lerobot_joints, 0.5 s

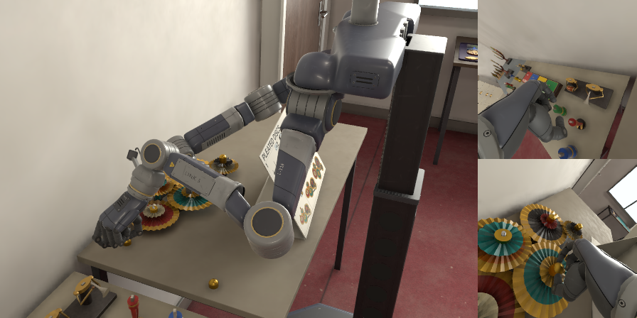R joints -30 61 -65 25 30 -101 138, 505 31 864, 0 -1 -100, 11 -99 1, 11, tips 11 29 107, 19 64 108, 7 45 63, -10 43 56, -22 41 51. L joints 85 59 -84 101 26 -86 67, 443 481 1003, -1 0 -100, -54 -84 0, 19, tips 16 -23 107, 17 -71 108, 6 -43 74, -10 -40 66, -21 -39 59. Torso joints 683. Base. Camera -148 1166 1735, 34 -79 -50, -92 -40 0
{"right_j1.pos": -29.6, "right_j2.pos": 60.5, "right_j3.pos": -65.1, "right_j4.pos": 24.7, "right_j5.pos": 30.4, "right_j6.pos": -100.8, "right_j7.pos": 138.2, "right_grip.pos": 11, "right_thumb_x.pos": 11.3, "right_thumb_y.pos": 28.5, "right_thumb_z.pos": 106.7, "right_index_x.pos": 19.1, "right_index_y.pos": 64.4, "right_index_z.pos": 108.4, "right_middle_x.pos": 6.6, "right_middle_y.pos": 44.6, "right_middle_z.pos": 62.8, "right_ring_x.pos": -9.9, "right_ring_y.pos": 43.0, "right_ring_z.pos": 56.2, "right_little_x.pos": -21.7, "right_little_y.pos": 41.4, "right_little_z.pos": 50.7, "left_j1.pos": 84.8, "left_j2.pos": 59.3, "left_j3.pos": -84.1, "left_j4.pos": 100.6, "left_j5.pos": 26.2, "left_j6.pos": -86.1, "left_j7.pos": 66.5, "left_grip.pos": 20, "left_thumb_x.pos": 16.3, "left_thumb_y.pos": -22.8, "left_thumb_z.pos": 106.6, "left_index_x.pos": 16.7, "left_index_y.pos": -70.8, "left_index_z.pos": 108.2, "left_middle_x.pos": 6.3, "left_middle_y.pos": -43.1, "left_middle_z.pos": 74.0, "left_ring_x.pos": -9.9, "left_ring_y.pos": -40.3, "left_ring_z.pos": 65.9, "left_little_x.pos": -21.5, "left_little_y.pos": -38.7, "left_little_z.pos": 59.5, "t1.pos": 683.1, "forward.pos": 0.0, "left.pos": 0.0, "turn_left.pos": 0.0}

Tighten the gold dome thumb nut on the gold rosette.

{"right_j1.pos": -29.5, "right_j2.pos": 60.5, "right_j3.pos": -64.4, "right_j4.pos": 24.4, "right_j5.pos": 31.0, "right_j6.pos": -101.0, "right_j7.pos": 138.9, "right_grip.pos": 17, "right_thumb_x.pos": 10.0, "right_thumb_y.pos": 24.3, "right_thumb_z.pos": 107.8, "right_index_x.pos": 19.1, "right_index_y.pos": 68.7, "right_index_z.pos": 108.6, "right_middle_x.pos": 6.6, "right_middle_y.pos": 44.4, "right_middle_z.pos": 62.7, "right_ring_x.pos": -9.9, "right_ring_y.pos": 42.0, "right_ring_z.pos": 56.2, "right_little_x.pos": -21.1, "right_little_y.pos": 40.6, "right_little_z.pos": 51.4, "left_j1.pos": 87.1, "left_j2.pos": 62.2, "left_j3.pos": -81.2, "left_j4.pos": 104.8, "left_j5.pos": 32.3, "left_j6.pos": -85.2, "left_j7.pos": 58.0, "left_grip.pos": 23, "left_thumb_x.pos": 16.2, "left_thumb_y.pos": -20.7, "left_thumb_z.pos": 106.6, "left_index_x.pos": 16.7, "left_index_y.pos": -72.8, "left_index_z.pos": 108.2, "left_middle_x.pos": 6.3, "left_middle_y.pos": -43.6, "left_middle_z.pos": 73.4, "left_ring_x.pos": -9.9, "left_ring_y.pos": -40.4, "left_ring_z.pos": 65.8, "left_little_x.pos": -20.8, "left_little_y.pos": -38.9, "left_little_z.pos": 58.6, "t1.pos": 683.0, "forward.pos": 0.1, "left.pos": -0.1, "turn_left.pos": 0.0}
